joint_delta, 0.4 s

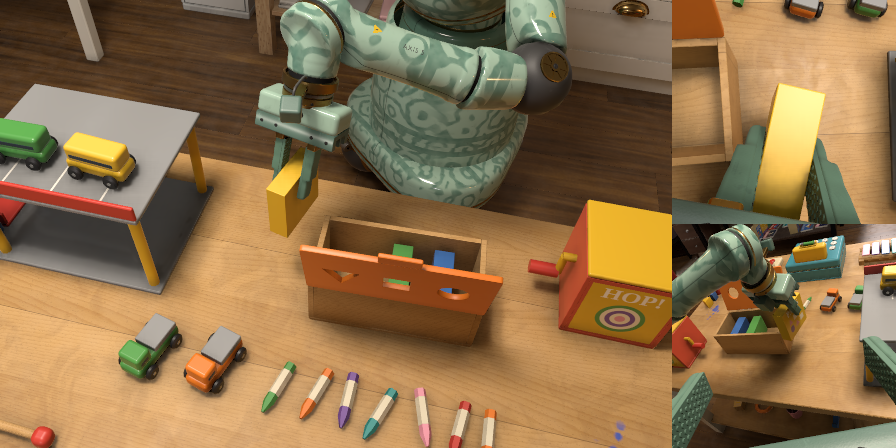R joints 131 38 -105 134 42 -29 -98, 498 50 371, 33 86 -39, 92 -39 -9, 110. L joints 58 49 -29 106 81 -122 -78, 618 377 164, 33 20 -92, 52 -85 0, 28. Torso joints 88. Camera 882 902 780, -35 -54 -77, -85 52 2

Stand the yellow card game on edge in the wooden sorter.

R501500500501501499501500 L504542516483542453632498
